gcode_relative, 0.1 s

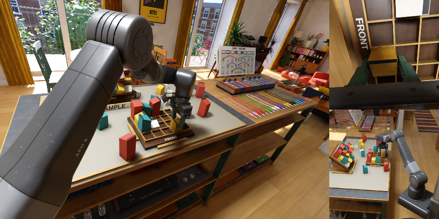R 673 -289 75, 0 -1 -100, 82 57 0, 54. Base. Camera 48 -226 515, 86 1 -51, 9 -99 14

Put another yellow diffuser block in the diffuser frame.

G91 G1 X-0.2 Y-0.1 Z2.3 A0.0 B0.0 C0.0 S56.4
